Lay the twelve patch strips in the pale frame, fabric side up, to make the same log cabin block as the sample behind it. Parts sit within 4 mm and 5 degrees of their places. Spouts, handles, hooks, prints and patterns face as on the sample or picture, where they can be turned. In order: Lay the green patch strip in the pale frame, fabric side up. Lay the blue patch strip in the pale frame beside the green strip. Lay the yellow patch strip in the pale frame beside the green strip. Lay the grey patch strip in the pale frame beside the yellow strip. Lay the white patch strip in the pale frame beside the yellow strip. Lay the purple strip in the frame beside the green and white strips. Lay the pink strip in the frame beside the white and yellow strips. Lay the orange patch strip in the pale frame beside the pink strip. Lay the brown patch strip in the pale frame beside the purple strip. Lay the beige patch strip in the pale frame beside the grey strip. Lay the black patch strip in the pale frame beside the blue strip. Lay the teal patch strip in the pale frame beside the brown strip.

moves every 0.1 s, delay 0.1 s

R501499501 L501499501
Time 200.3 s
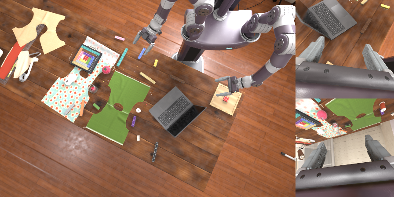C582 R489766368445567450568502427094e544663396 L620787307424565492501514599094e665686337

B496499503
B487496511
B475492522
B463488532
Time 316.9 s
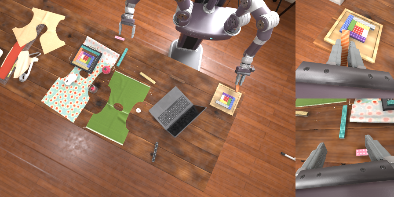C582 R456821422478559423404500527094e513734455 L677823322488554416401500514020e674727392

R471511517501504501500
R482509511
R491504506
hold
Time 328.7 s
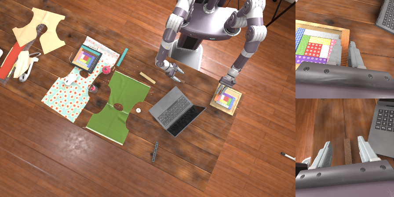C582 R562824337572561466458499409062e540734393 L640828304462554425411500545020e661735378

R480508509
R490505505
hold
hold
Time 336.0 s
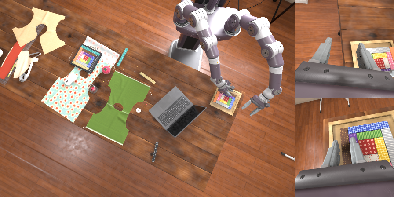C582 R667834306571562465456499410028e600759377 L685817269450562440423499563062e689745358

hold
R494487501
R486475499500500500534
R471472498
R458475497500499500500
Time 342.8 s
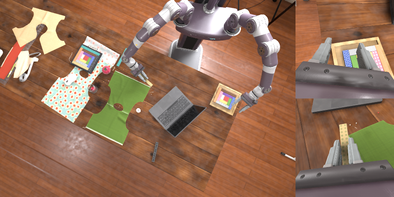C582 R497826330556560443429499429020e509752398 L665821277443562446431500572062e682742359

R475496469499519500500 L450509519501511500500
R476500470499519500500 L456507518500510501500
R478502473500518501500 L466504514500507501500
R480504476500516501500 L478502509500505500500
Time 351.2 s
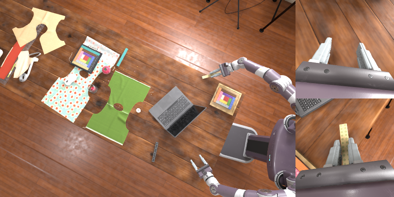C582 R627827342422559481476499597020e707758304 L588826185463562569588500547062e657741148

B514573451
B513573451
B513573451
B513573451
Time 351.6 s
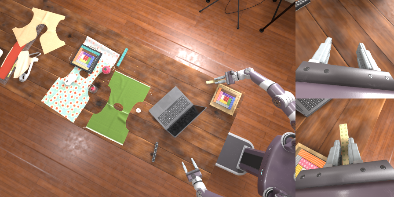C582 R636828328420559494492499600020e709758275 L571826180476563574595500531062e630741130

B513571453
B513571453
B512569454
B512567455
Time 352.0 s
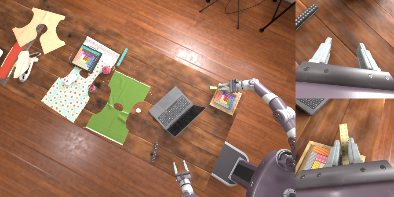C582 R642827315420559506507499600020e706758252 L556826178487562577599500517062e608741121

B511565457
B511564458
B510561460
B510558462
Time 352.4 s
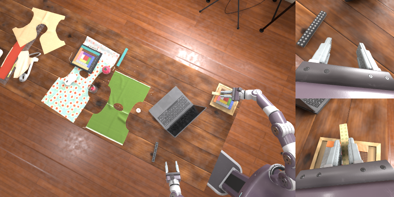C582 R645827303421559517520499598020e701758232 L542826178497562578600500504062e586741115

B509556463
B509552465
B508549467
B508546469
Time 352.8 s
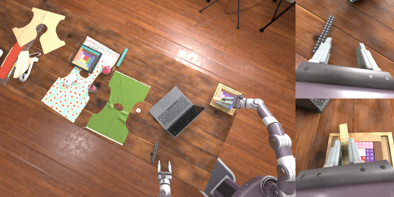C582 R647827292424559525531499595020e694758217 L531826180506562578600500493062e568741112

B507542472
B506539475
B505535477
B505530480
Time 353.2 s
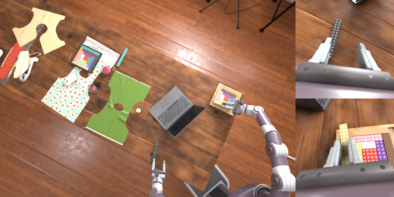C582 R647828284426559531538499592020e689758205 L522826182512562577599500485062e555741111

B504525483
B503521486
B502517488
B502512492
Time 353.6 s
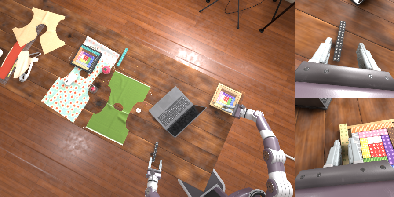C582 R647828280428560535543499590020e685758200 L517826183516562577598500480062e547741111

B501508495
hold
hold
hold
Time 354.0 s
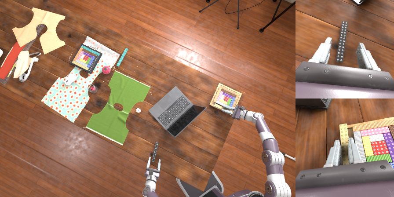C582 R647827278428560536544499590020e684758198 L516826184517562576598500479062e545741111

R500503504
R498506507500499500500
R497507507
R497507504
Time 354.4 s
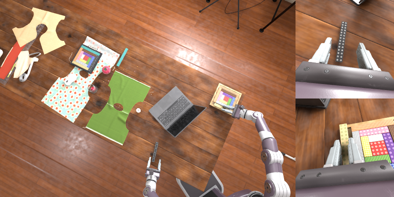C582 R647829280428560535543499590020e684762200 L516826184517562576598500479062e545741111

R498507500
R500508499
R501505502
R502501504
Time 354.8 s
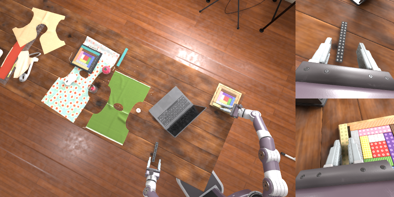C582 R647833282428559535543499590020e684767201 L516826184517562576598500479062e545741111

R502499503
R501500500500500500510
R500499499500500500508
hold
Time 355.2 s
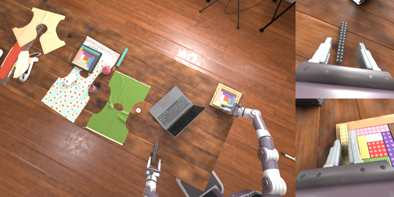C582 R647834283428560535543499590030e684769201 L516826184517562576598500479062e545741111

hold
hold
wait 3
R500498498
R500498497
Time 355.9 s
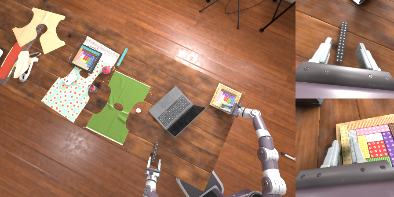C582 R647834283428560535543499590028e684769201 L516826184517562576598500479062e545741111

hold
hold
hold
R504485499
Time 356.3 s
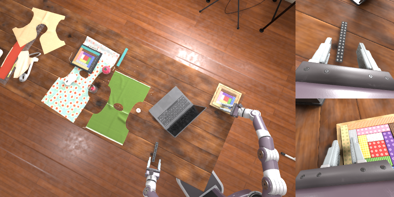C582 R647834283428560535543499590028e684768201 L516826184517562576598500479062e545741111

R511472498501502500534
R527471495501506501500
R542476493501510501500
R552485492500512501500
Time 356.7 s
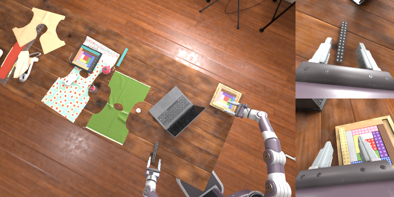C582 R658823281431558542551499586062e690756197 L516826184517562576598500479062e545741111

R555493493500512501500
R556497493501513501500
R556499492501513501500
R557500492501513501500
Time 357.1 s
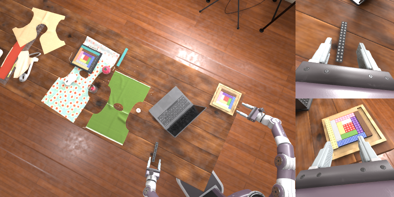C582 R682821278439556555566499575062e700751191 L516826184517562576598500479062e545741111

R556502492500513500500
R552504492500513500500
R544505494501511500500
R533507495501508500500
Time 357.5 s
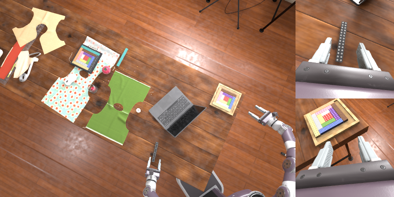C582 R703823275448556565578499563062e708750188 L516826184517562576598500479062e545741111

R521506496500506500500
R510503498
R503500499
hold
